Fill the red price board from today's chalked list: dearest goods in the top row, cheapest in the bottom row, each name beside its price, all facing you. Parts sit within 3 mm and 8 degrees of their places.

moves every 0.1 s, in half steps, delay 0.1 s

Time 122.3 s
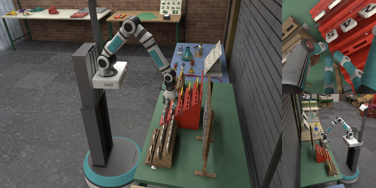C532 R541742587506600499597494476018t500482647i612464629m510514647r490513646l388463630e478603617

R463478408498500499500
R461494402500500497500l498499498
R459502400
R461504402498500499500
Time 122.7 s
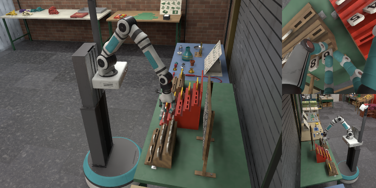C532 R533738567508600499597492476018t500482647i612464629m510514647r490513646l388464630e472601610

R459508403497500498500l499500499
R460512406
R464526414498500499500
R469544428498500499500
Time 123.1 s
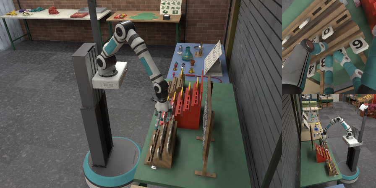C532 R525740546509600498597491476018t500482647i612464629m510514647r490513646l388464630e469604600

R478554452
R489552477498500499500
R496542495l498499498
R497530500
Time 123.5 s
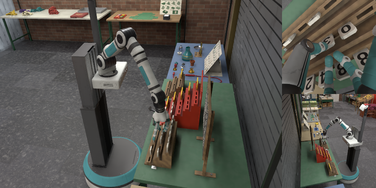C532 R522752537510599498597490477018t500482647i612464629m510514647r490513646l389464631e471612590

R499522502
R498520503
R498512503
R499504502
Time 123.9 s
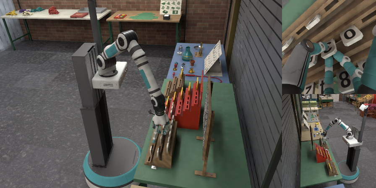C532 R521757537510599498597490477018t500482647i612464629m510514647r490513646l387463629e473616588

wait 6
R498498503
hold
hold
hold
Rt500503500m498497500r502498500
Rt500505500m497496500r503496500
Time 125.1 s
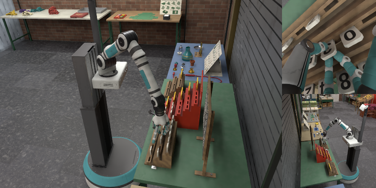C532 R522757537510599498597490477018t500483647i612464629m510514647r490513646l387463629e473616588

Rt500506500m497495500
Rt500506500m497495500r503496500
Rt500506500m497495500r503496500
Rt500502499m498498499r501499499
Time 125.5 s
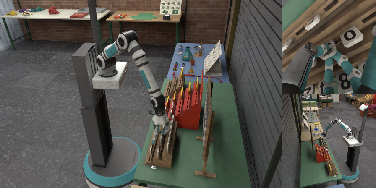C532 R522757537510599498597490477008t500488647i612464629m507510648r493510647l387463629e473616588

R499498502t500507495i498501502m495494495r504495496l502501501
Rt500512492i495502505m493490492r507491493l505502504
R499494502t500515490i494502505m492489491r508489492l507503507
R499482502t500514491i494502505l506502505
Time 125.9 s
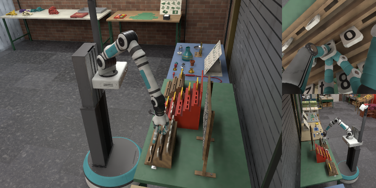C532 R522757537510599498597490477006t500490647i610465632m506509647r493509646l392465634e473616588

R499470502i494502505l505501504
R499460502i494502505l504501503
R499450504i494502504l504501503
R501432508i494502504
